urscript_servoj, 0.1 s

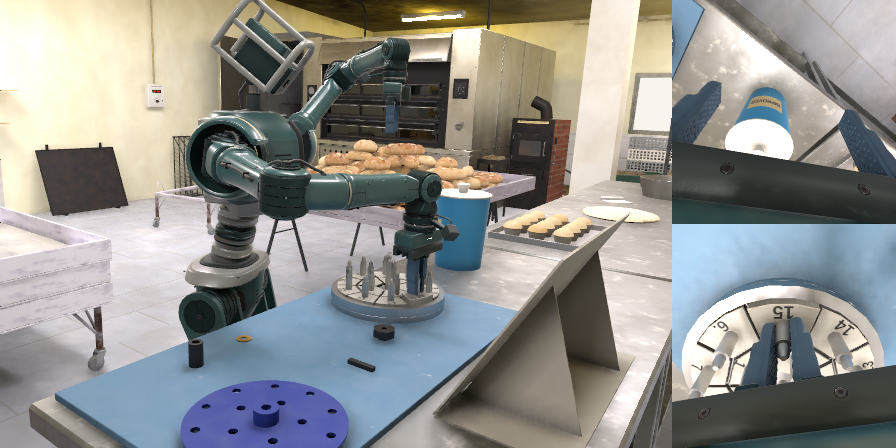R joints 82 51 -86 98 -95 89 77, 477 -253 73, 0 0 -100, -49 -87 0, 13. L joints 155 45 -121 104 135 -100 51, 356 217 375, 0 0 -100, 0 100 0, 110. Torso joints 478. Base. Camera 540 -1359 436, -20 96 -21, 98 21 3
servoj([1.4396, 0.8960, -1.4928, 1.7178, -1.6520, 1.5581, 1.3363]) # right
rq_move(225) # right
servoj([2.7001, 0.7820, -2.1043, 1.8113, 2.3635, -1.7393, 0.8842]) # left
rq_move(0) # left
set_torso([0.478])
set_base([0.000, 0.000, 0.0000])

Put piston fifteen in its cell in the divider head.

servoj([1.4311, 0.8953, -1.4956, 1.7168, -1.6591, 1.5497, 1.3366]) # right
rq_move(254) # right
